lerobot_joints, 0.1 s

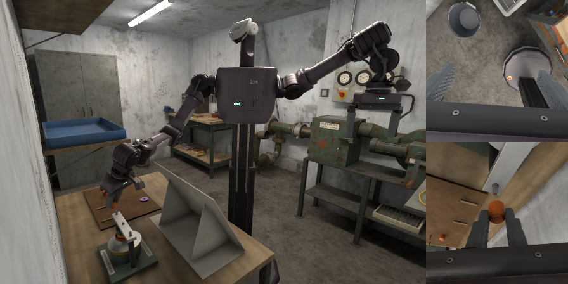R joints 28 26 -7 68 7 -100 91, 553 -477 998, -11 -41 -90, 97 -26 0, 21. L joints 142 49 -141 89 -84 32 117, 500 376 1266, 0 0 -100, 0 -100 0, 110. Torso joints 901. Base. Camera 1223 -33 1410, -96 -11 -25, -12 99 0
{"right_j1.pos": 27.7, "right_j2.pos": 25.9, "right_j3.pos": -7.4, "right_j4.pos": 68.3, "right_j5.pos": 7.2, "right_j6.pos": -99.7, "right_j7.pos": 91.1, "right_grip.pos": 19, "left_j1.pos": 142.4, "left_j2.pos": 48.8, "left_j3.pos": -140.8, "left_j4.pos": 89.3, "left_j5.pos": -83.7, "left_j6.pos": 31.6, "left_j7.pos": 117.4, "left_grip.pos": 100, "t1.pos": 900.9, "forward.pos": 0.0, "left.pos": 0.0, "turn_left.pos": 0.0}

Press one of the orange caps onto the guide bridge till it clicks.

{"right_j1.pos": 28.2, "right_j2.pos": 25.4, "right_j3.pos": -8.4, "right_j4.pos": 68.2, "right_j5.pos": 7.6, "right_j6.pos": -100.1, "right_j7.pos": 91.8, "right_grip.pos": 0, "left_j1.pos": 142.4, "left_j2.pos": 48.8, "left_j3.pos": -140.8, "left_j4.pos": 89.3, "left_j5.pos": -83.8, "left_j6.pos": 31.5, "left_j7.pos": 117.4, "left_grip.pos": 100, "t1.pos": 900.9, "forward.pos": -0.1, "left.pos": 0.0, "turn_left.pos": 0.0}
